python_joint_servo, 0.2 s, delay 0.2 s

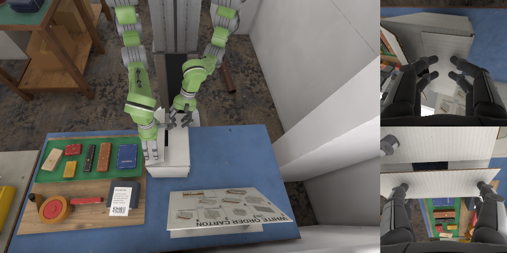R joints -10 -9 79 43 60 -147 72, 511 -118 1033, 0 1 -100, 100 -4 0, 126, tips 19 -77 145, 18 74 146, -18 75 146, -18 -74 146. L joints -28 -30 59 93 50 -128 -14, 420 -4 1019, 27 -23 -93, 2 97 -23, 22, tips 18 20 147, 18 -18 147, -18 -18 146, -18 18 147. Torso joints 807. Base. Camera 816 -21 1713, -47 8 -88, 8 100 5
right.servo_j([-0.175, -0.165, 1.376, 0.748, 1.047, -2.565, 1.252])
right.gripper.move(0.126)
right.move_thumb(0.019, -0.077, 0.145)
right.move_index(0.018, 0.074, 0.146)
right.move_middle(-0.018, 0.075, 0.146)
right.move_ring(-0.018, -0.074, 0.146)
left.servo_j([-0.488, -0.516, 1.034, 1.623, 0.876, -2.233, -0.246])
left.gripper.move(0.022)
left.move_thumb(0.018, 0.020, 0.147)
left.move_index(0.018, -0.018, 0.147)
left.move_middle(-0.018, -0.018, 0.146)
left.move_ring(-0.018, 0.018, 0.147)
torso.move(0.807)
base.move(0.000, 0.000, 0.000)

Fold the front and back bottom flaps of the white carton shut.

right.servo_j([-0.195, -0.156, 1.282, 0.796, 0.968, -2.474, 1.206])
right.gripper.move(0.118)
right.move_thumb(0.020, -0.070, 0.148)
right.move_index(0.018, 0.074, 0.147)
right.move_middle(-0.018, 0.074, 0.147)
left.servo_j([-0.482, -0.515, 1.002, 1.633, 0.860, -2.190, -0.274])
left.gripper.move(0.026)
left.move_thumb(0.018, 0.024, 0.149)
left.move_index(0.018, -0.019, 0.147)
left.move_ring(-0.018, 0.019, 0.146)
